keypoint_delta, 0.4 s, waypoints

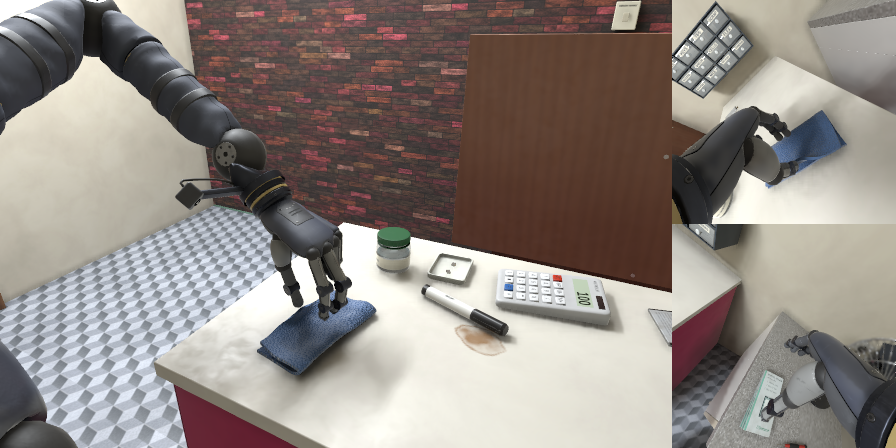R -78 136 50, 0 100 0, 86 0 -51, 96, tips 15 -12 123, 21 106 124, 4 106 125, -13 107 122, -28 104 102. L -40 342 509, 13 99 -11, -77 17 62, 41, tips 15 -19 124, 24 -74 126, 6 -76 125, -10 -41 62, -22 -39 56. Camera 376, -1 41 91, 100 2 0

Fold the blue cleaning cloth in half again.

R500500500 L470494523497501505503500498t500501500i499499499m500500500r500500503l500500503
